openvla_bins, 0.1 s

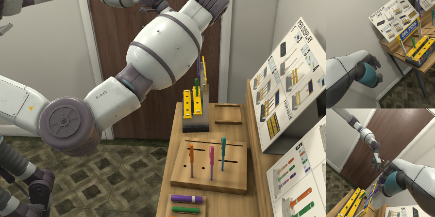R 110 -217 1046, 13 59 80, -7 -80 60, 0, tips 23 58 150, 29 76 156, 6 76 155. L 82 -293 1461, 18 84 51, -91 -6 41, 32, tips 23 -65 146, 30 -117 155, 6 -118 155. Base. Camera 769, -6 -83 -56

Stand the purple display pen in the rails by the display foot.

129 127 141 129 127 127 0 128 128 128 128 128 128 128 128 128 128 128 128 128 128 128 69 128 128 128 128 128 128 128 128 128 128 128 128
